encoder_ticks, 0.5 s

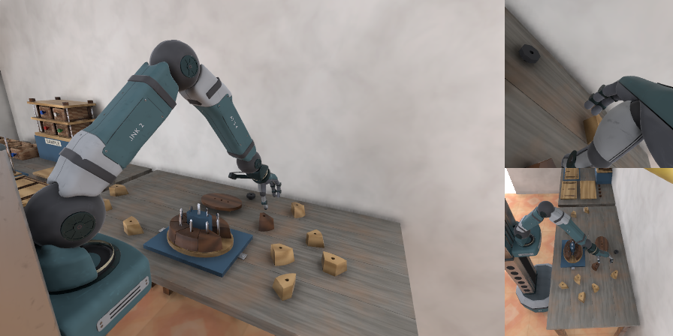R joints 18 37 106 -10 -12, 654 -190 77, 13 -17 -98, 98 -16 15, 72, tips 15 3 124, 24 90 125, 7 90 126. Torso joints 596. Base. Camera -194 -432 514, 88 33 -34, 37 -93 3
2258,2473,3251,1938,1916,72,15,3,124,24,90,125,7,90,126,596,0,0,2048

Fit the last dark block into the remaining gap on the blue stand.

2300,2429,3376,1831,2288,72,15,3,124,24,90,125,7,91,126,596,0,0,2048
